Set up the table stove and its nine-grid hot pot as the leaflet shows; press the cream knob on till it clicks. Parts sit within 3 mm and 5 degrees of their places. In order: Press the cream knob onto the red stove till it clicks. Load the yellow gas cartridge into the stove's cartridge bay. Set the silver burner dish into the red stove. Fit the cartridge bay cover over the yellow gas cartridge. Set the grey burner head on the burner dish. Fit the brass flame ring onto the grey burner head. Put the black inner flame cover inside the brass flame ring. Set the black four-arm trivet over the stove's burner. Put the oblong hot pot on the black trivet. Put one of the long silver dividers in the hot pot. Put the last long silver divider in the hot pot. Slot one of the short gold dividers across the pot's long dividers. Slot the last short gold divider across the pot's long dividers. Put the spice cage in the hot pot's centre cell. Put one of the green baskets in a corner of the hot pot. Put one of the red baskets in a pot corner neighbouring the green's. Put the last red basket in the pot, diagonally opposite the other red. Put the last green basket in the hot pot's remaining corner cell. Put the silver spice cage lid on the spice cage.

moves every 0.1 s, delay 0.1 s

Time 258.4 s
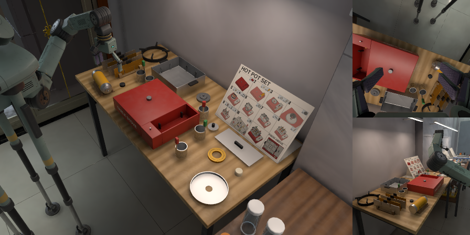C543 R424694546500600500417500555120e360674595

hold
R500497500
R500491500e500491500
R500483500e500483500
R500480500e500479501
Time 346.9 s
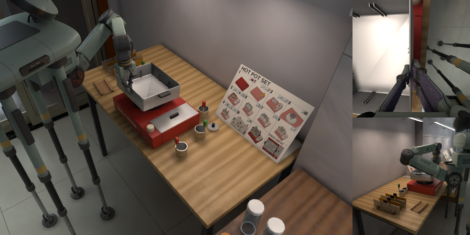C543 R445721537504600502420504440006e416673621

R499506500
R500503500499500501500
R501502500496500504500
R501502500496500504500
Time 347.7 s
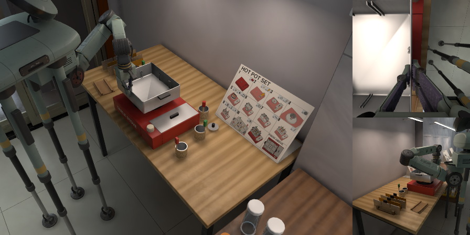C543 R445724537502600501420503440003e416674622

R500487500506500492500
hold
hold
R500497500
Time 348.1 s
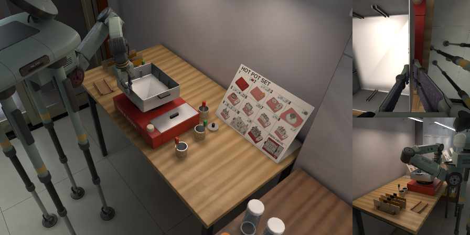C543 R445721537508600505420510440007e415670620

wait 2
R500498501502500498500
R500499501501500499500
R500501501500499500500
R500502500500499501500
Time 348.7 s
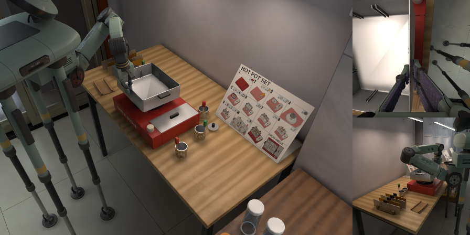C543 R445721537508600505420509440007e415670620

R501502500500499502500
R501501500500500502500
R501501501500500501500
R500500501500500500500
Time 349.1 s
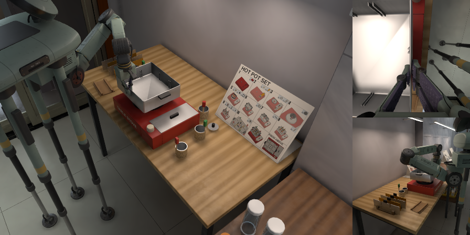C543 R445723537502600502420503439003e416673621

hold
R500499500
hold
hold
R500501500499500502512
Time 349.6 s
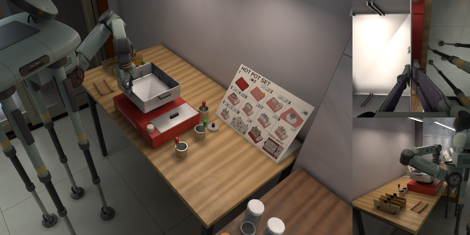C543 R445723537502600501420502439003e416673622

hold
hold
hold
R499498500
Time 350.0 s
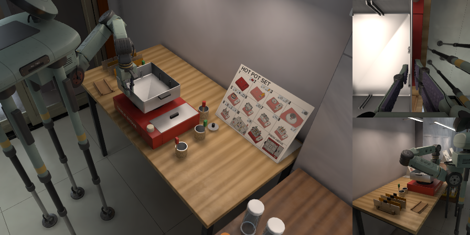C543 R445723537500600500420500439018e416674622

R500489500
R500478500
R500470500
R500466502500499500506
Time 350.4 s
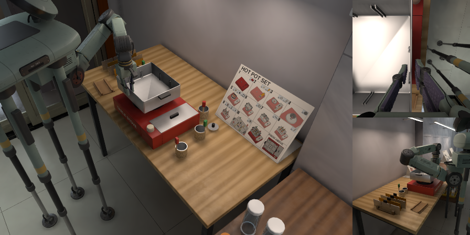C543 R445719537500600500420500439018e415672621

R502465510500496501500
R504467520500493501500
R506477534500488500500
R506490546501483500500
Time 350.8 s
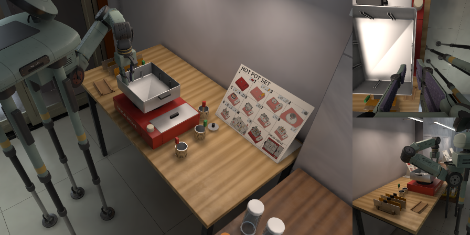C543 R446705541500600500424500435024e411668621

R506501556501479500500
R505506562501477500500e459518524
R503508565500476500500
R500509566500475500500e448508516
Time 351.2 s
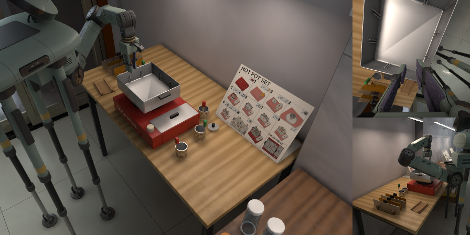C543 R448704562500600500444500417024e396672630

R496509566501474500500e442497509
R493509567502474500500e446499505
R490511565501475500500
R488514563501475500500
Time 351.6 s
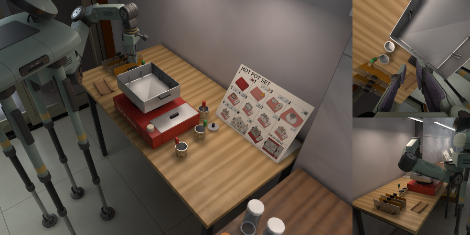C543 R447707590500600500477500403024e374675635

R485518561501476500500e455501497
R482521561501476500500e455497493
R480525560501476500500
R479529557501477500500
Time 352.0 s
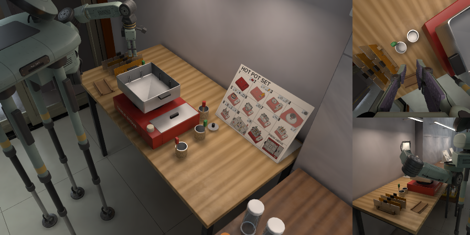C543 R441714615499600500512500401024e356677635

R477533554501478500500
R475533551501479500500
R474534549501479500500
R475532544501481500500
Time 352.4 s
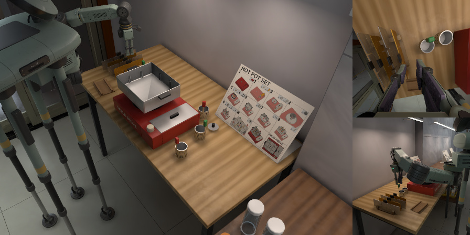C543 R431727638499600500543500410024e343683634

R479529534501485500500
R486521522501490500500
R494512511
R498505504
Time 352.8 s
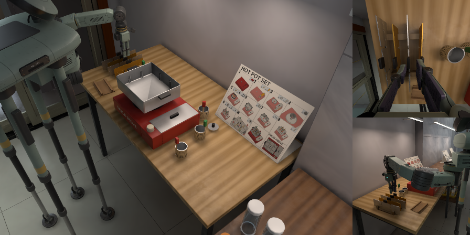C543 R423738652499600500561500421024e336689632

hold
hold
hold
R501511500
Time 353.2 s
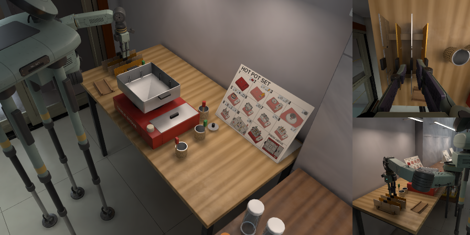C543 R422740653499600501562501422024e335690632

R501520500500500499500
R501523500
R500518500
R500510499
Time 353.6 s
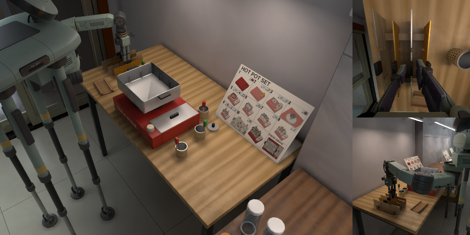C543 R422747653500600500562500422024e335693633

hold
R500500500
R500500500500500500476
hold
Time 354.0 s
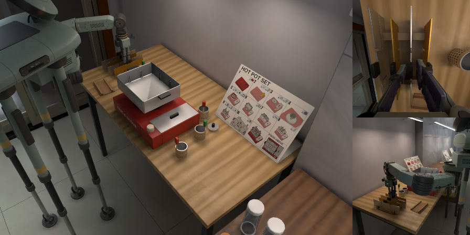C543 R422748653500600501562500422024e334694633

R500500500
hold
hold
hold
